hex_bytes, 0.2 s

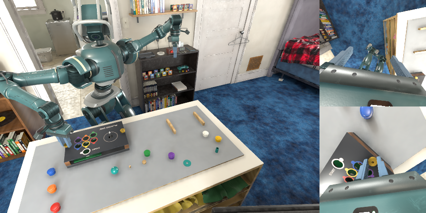R -477 634 578, 1 100 0, -98 1 22, 25. L 96 402 1200, 0 100 0, -3 0 -100, 110. Base. Camera 1573, -1 58 81, 100 2 0

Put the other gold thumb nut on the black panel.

8007FF8007E7800D54FEE800800800800800800000800800800
